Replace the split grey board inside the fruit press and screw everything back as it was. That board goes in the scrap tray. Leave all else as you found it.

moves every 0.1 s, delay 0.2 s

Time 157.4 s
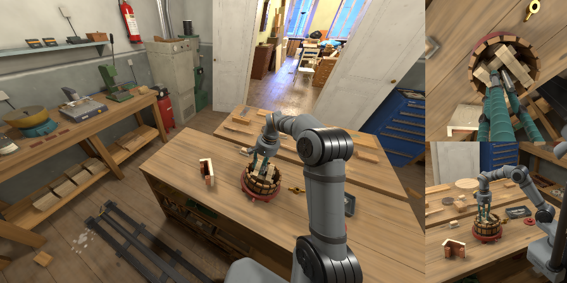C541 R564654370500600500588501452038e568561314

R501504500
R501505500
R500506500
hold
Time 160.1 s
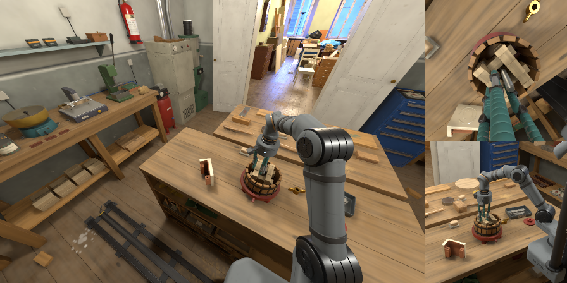C541 R564654370500600501588501452038e568561314

R501502502
R500502502
R500504501
R500505500
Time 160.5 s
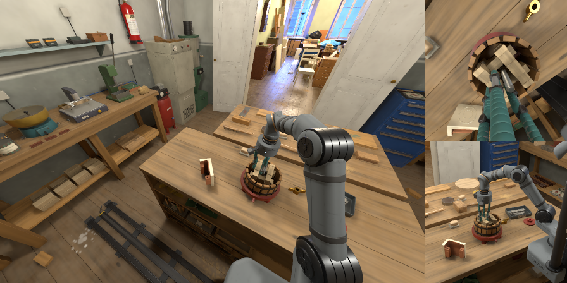C541 R565654370499600500588501452038e568561314

hold
hold
R500506500500500500518
hold
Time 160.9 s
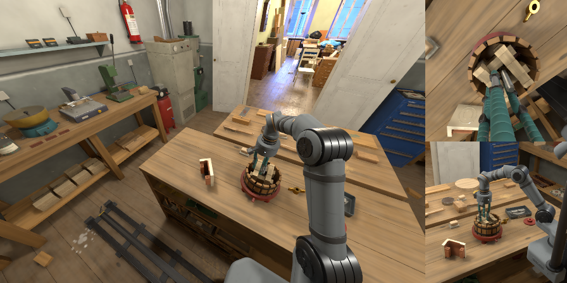C541 R564654370500600500588500452038e568561314

hold
hold
hold
R500499500
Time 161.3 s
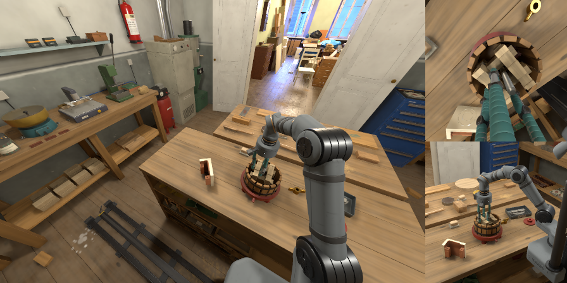C541 R564656370500600500588500452056e568561314

R500497501
R500484500
R500469500
R501456499500499500500
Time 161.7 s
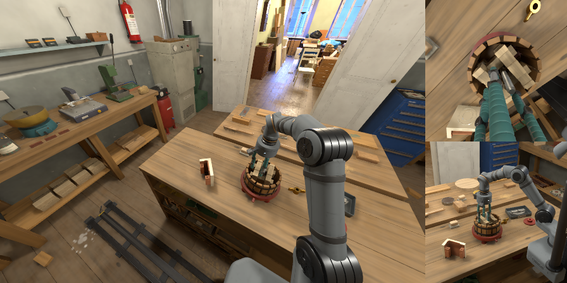C541 R564654370500600500588500452056e568561314

R503452497500497500500
R516462490499496499500
R531476480499496499504
R542489474499496500500
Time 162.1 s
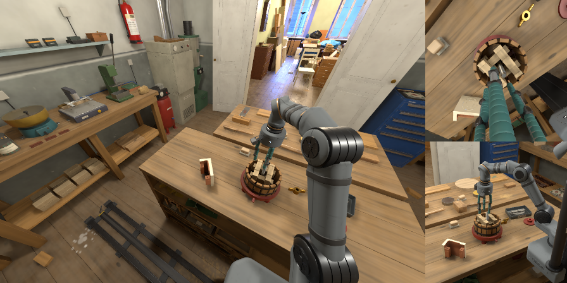C541 R567635368500600501590500456056e569556309

R547497471499496500500
R547501470499496500500
R546501471500496500500
R546500471500496500500
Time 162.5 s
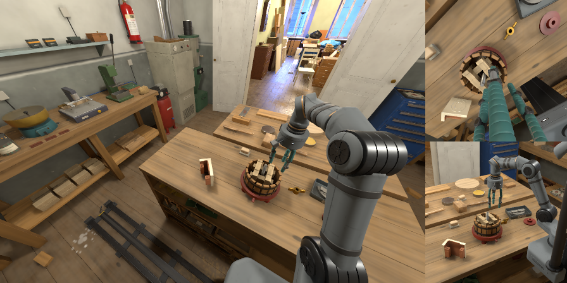C541 R583632358500600501592500460060e576553301

R547500470499496500500
R546500471499496499500
R546500472499495499500
R546500471499495500500
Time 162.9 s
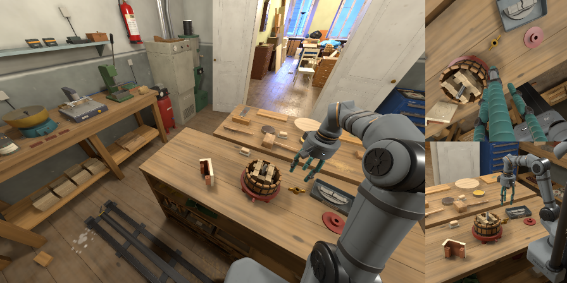C541 R605632343500600501594501467060e588550287

R546500471500496500500
R547501471500496499500
R546503471500496499500
R545509472499496500500
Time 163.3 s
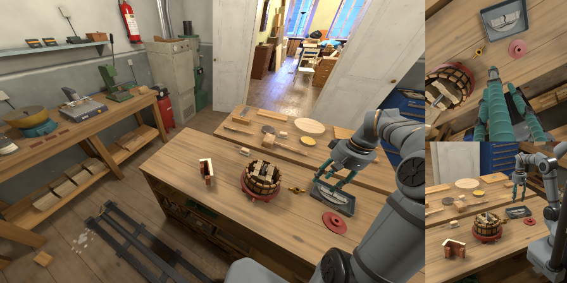C541 R625632331500600501596500474060e596550279

R544516473499496500500
R538527476500496499500
R531537480500496499500
R522545487500496499500
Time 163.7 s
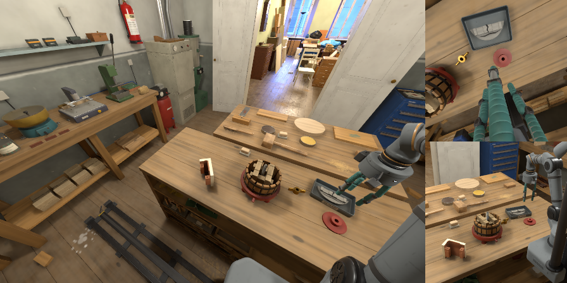C541 R643639319499600500598501480060e606551275

R514551493500496499500
R506554498500496499500
R501553500500496500500
R499547501501496500500e516517511
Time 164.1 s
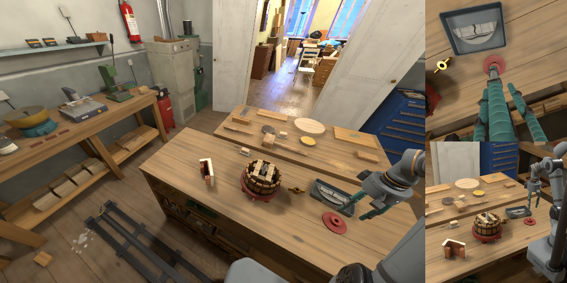C541 R650657315500600500599500485060e613555277

R499538501501496499500
R499521500
hold
hold
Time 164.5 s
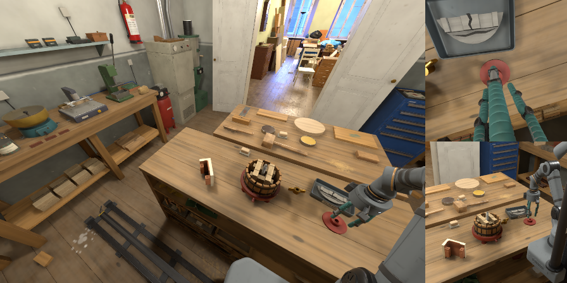C541 R650675315500600500600500491060e619562282

hold
R500509499
R500519499
R499523500
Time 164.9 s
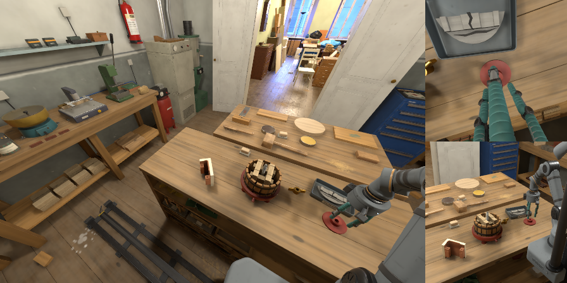C541 R650676315500600501600500491060e620562283

R499520500
R499512500500499500500
hold
hold
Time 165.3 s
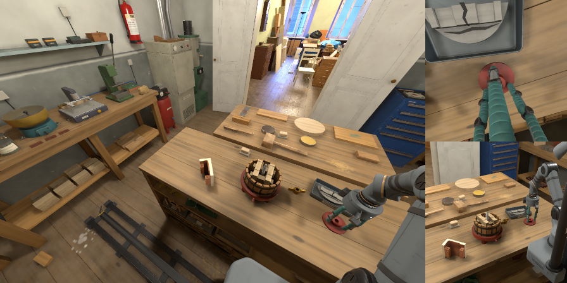C541 R650685314500600500600500491060e623567286

R500500500500500500460
R500500500500500500460
R500500500500500500460
R500500500500500500460
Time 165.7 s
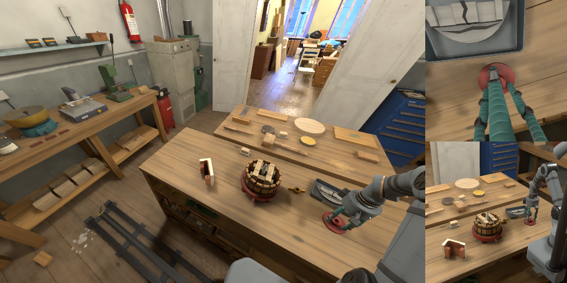C541 R650685314500600500600500492053e623567286

R500500500500500500460
R500500500500500500490
R500500500500500500490
R500500500500500500490
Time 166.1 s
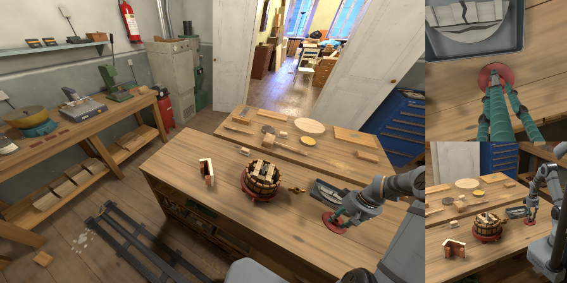C541 R650685314500600500600500492040e623567286

hold
hold
R500486500
R500470500
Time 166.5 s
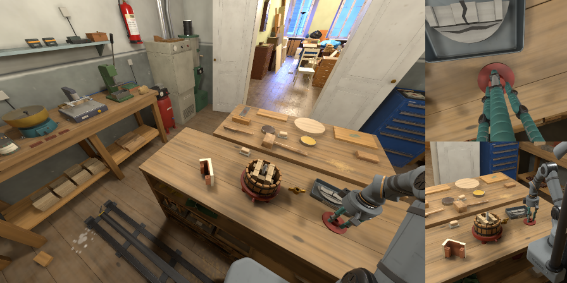C541 R650685314500600500600500492039e623567286

R500455500
R499447500
R500445500
R499446501
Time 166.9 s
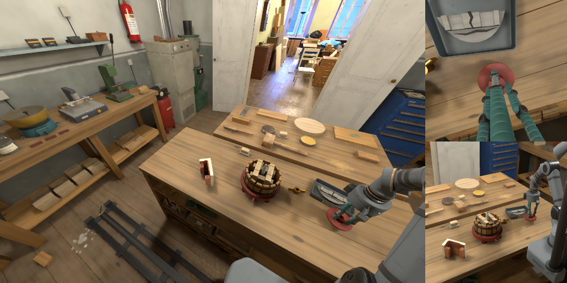C541 R650669314500600500600500492039e617559280

R495448503
R490449506
R482453512
R474459517
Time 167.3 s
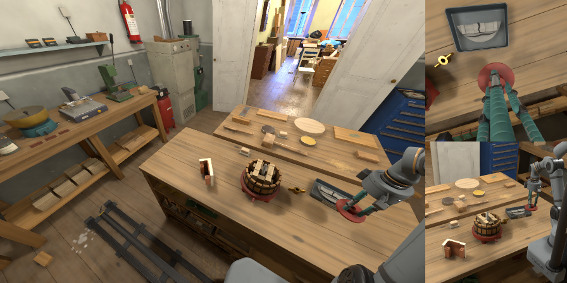C541 R647647316500600500600500492039e610553275

R465469522
R459478526
R457487528
R456494528
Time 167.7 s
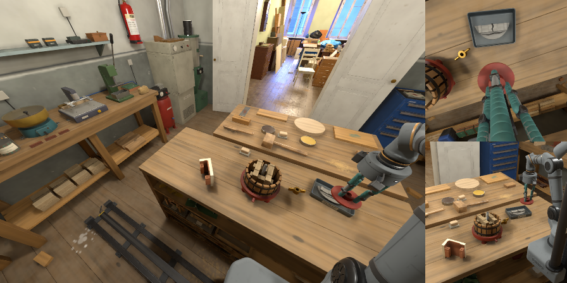C541 R636634323500600500600500492039e603550275

R456498527
R456498527
R456498527
R456498527
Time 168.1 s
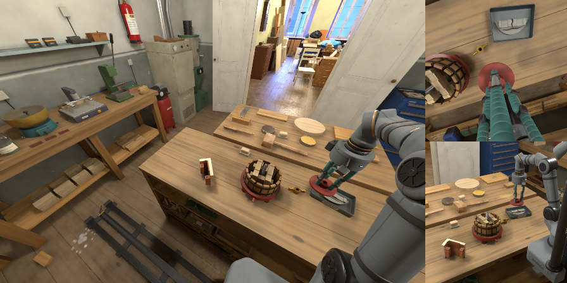C541 R615632337500600500600500492039e592550283

R456498527
R456498527
R456498527
R456498528
